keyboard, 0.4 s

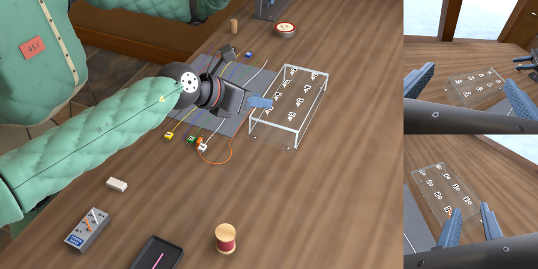R 96 565 693, 80 49 35, 52 -25 -82, 30. L 205 491 1025, 35 22 -91, -92 -12 -38, 110. Camera 709, -4 69 72, 100 5 0

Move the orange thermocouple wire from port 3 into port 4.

R> d9 f17 w42 i9 e3 j8
